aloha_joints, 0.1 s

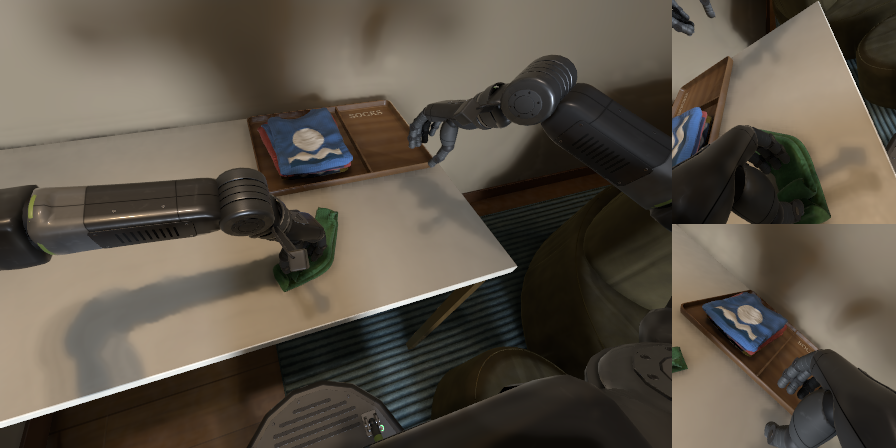R joints 51 74 -37 110 73 -60 21, 503 -319 954, 8 9 -99, 97 21 10, 43, tips 15 18 124, 21 76 125, 4 76 125, -13 76 122, -28 79 109. L joints 90 18 -101 106 70 -57 26, 393 -28 824, -6 16 -98, -39 91 17, 46, tips 14 -16 125, 21 -77 126, 4 -77 126, -12 -78 122, -28 -79 110. Torso joints 242. Base. Head -17 49. Camera 109 14 1326, 56 -22 -80, -30 -95 5
[1.573, 0.322, -1.756, 1.849, 1.227, -0.986, 0.452, 0.48, 0.014, -0.016, 0.125, 0.021, -0.077, 0.126, 0.004, -0.077, 0.126, -0.012, -0.078, 0.122, -0.028, -0.079, 0.110, 0.888, 1.283, -0.654, 1.914, 1.277, -1.054, 0.366, 0.45, 0.015, 0.018, 0.124, 0.021, 0.076, 0.125, 0.004, 0.076, 0.125, -0.013, 0.076, 0.122, -0.028, 0.079, 0.109, 0.242, 0.000, 0.000, 0.000, -0.301, 0.851]

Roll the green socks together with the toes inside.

[1.574, 0.333, -1.751, 1.842, 1.239, -0.970, 0.415, 0.48, 0.015, -0.016, 0.125, 0.021, -0.077, 0.126, 0.004, -0.077, 0.126, -0.012, -0.078, 0.122, -0.028, -0.080, 0.110, 0.887, 1.284, -0.654, 1.914, 1.277, -1.052, 0.368, 0.45, 0.015, 0.018, 0.124, 0.021, 0.075, 0.125, 0.004, 0.076, 0.125, -0.013, 0.076, 0.122, -0.028, 0.078, 0.109, 0.242, 0.000, 0.000, 0.000, -0.301, 0.850]
